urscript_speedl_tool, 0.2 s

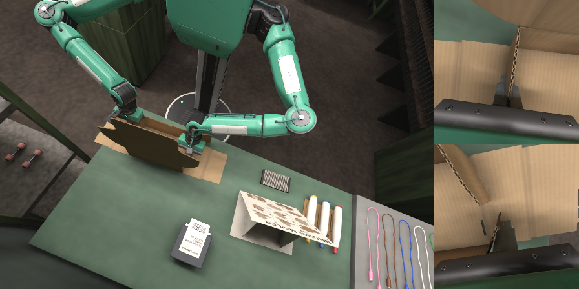R -271 837 468, -4 99 -14, -96 0 28, 0. L -5 846 329, -12 93 -35, -94 0 35, 3. Base. Camera 864, 14 89 43, 99 -15 0

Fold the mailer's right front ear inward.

speedl(in_tool([0.000, 0.000, 0.000, 0.00, 0.00, 0.00]), a=5) # right
rq_move(255) # right
speedl(in_tool([0.000, 0.000, 0.000, 0.00, 0.00, 0.00]), a=5) # left
rq_move(255) # left
set_base([0.000, 0.000, 0.00])
